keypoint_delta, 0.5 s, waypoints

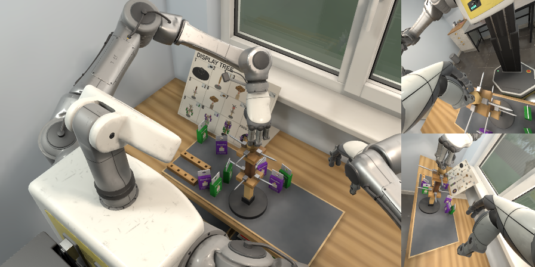R 344 839 632, 0 100 0, -18 0 98, 82, tips 11 2 134, 26 99 135, 7 100 135, -11 43 71. L 116 843 780, 0 100 0, -7 0 100, 4, tips 17 -39 134, 25 -61 135, 7 -57 133, -11 -44 72. Base. Camera 1192, -3 72 69, 100 5 0

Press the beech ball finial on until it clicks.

R501501501500499501500499501t500499500i500500500m500500500r500500500 L500512502499501496499501505t501493498i500503499m500500501r500500495 B500500500
